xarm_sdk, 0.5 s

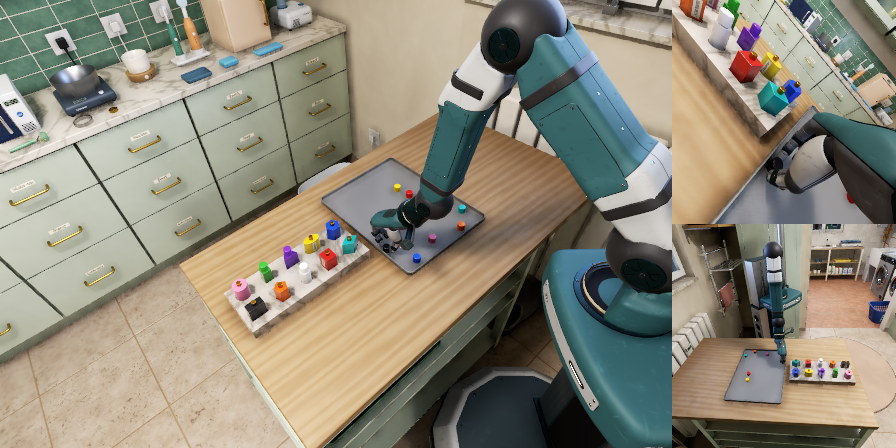R 407 -327 783, -3 -3 -100, 78 -63 0, 8, tips 15 29 125, 15 61 125, 6 43 74. Base. Camera 438 335 1550, 9 -69 -72, -100 -4 -9
arm.set_servo_cartesian([407.4, -327.0, 782.9, -179.9, 2.1, 51.2])
arm.set_gripper_position(73)
arm.move_thumb(15.1, 29.2, 124.7)
arm.move_index(15.4, 61.3, 125.4)
arm.move_middle(6.5, 43.5, 74.1)
base.move(0.0, 0.0, 0.0)

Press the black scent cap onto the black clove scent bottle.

arm.set_servo_cartesian([412.7, -323.1, 807.9, -180.0, 2.1, 52.1])
arm.set_gripper_position(0)
arm.move_thumb(16.4, 41.7, 121.0)
arm.move_index(17.6, 49.1, 122.0)
arm.move_middle(6.5, 43.6, 68.5)
base.move(0.1, 0.0, 0.0)
